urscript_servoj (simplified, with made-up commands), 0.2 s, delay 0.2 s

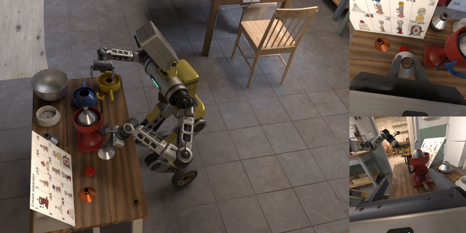R joints -28 39 42 120 -48 76 -70, 312 -287 221, 41 91 -7, 91 -41 5, 110. L joints 74 59 -65 121 -115 73 38, 488 187 211, 57 -24 -79, -39 -92 -1, 33. Torso joints 233. Base. Camera 802 1161 1643, -39 -53 -76, -86 50 9
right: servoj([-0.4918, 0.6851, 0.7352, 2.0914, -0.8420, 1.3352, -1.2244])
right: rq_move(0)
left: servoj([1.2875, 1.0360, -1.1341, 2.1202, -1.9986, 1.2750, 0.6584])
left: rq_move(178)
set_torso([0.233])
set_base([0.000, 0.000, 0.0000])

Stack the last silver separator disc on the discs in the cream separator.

right: servoj([-0.4919, 0.6845, 0.7345, 2.0904, -0.8425, 1.3357, -1.2259])
left: servoj([1.5098, 0.8548, -1.0786, 1.9996, -1.7948, 1.4411, 0.5758])
left: rq_move(196)
set_base([0.000, 0.000, -0.0001])
